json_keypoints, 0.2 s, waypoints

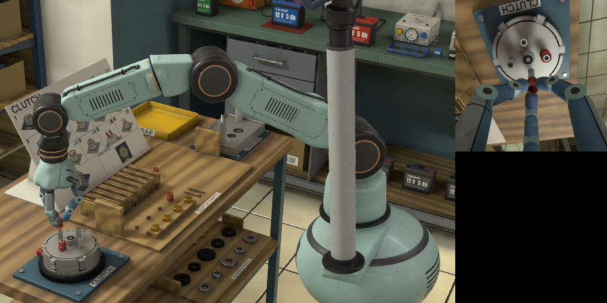R 518 398 133, 0 0 -100, 65 76 0, 12, tips 0 -13 146, 14 8 147, -11 7 146. Base. Camera -476 1502 1049, 41 -79 -46, -88 -47 3
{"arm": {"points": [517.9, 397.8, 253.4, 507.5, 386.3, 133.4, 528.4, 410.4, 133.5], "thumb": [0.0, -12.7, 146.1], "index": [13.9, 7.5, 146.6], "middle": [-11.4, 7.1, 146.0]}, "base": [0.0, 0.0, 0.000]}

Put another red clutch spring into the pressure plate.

{"arm": {"points": [518.5, 398.0, 241.4, 512.7, 390.2, 121.3, 525.7, 405.4, 121.4], "thumb": [1.0, -6.9, 143.6], "index": [1.1, 0.2, 139.6], "middle": [-2.3, 5.7, 142.3]}, "base": [0.0, -0.3, -0.001]}
